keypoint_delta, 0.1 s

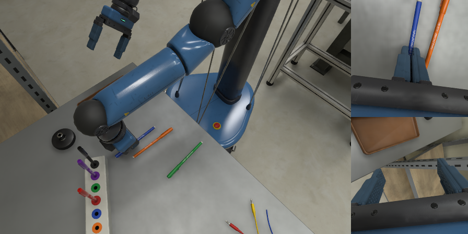R -224 544 559, -45 64 -62, -57 -74 -36, 94. L -126 634 275, 19 97 18, 67 0 -74, 7. Camera 651, 0 87 50, 100 0 0

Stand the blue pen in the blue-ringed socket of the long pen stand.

R500500500 L507479493482502507489499501
